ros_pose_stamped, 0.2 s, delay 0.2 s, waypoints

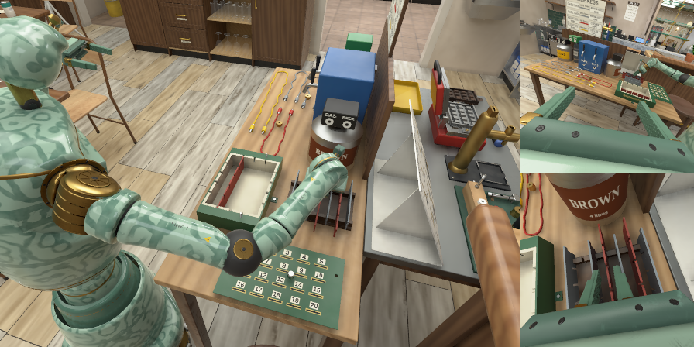R 662 -418 92, 50 29 -82, 50 -86 0, 24. L 377 362 331, 66 -72 -21, -74 -67 -1, 110. Base. Camera 73 -750 769, 50 52 -69, 73 -69 0
right_pose: {position: {x: 0.6619, y: -0.4177, z: 0.0916}, orientation: {x: -0.921, y: -0.249, z: -0.291, w: 0.079}}
right_gripper: {position: 0.0238}
left_pose: {position: {x: 0.3768, y: 0.3620, z: 0.3314}, orientation: {x: 0.712, y: -0.317, z: 0.575, w: 0.250}}
left_gripper: {position: 0.1100}
base: {forward: 0.0000, left: 0.0000, turn_left: 0.000}

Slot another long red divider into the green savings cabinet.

right_pose: {position: {x: 0.6619, y: -0.4177, z: 0.0766}, orientation: {x: -0.921, y: -0.246, z: -0.291, w: 0.079}}
left_pose: {position: {x: 0.3768, y: 0.3621, z: 0.3311}, orientation: {x: 0.711, y: -0.317, z: 0.575, w: 0.250}}
base: {forward: 0.0001, left: 0.0001, turn_left: 0.001}
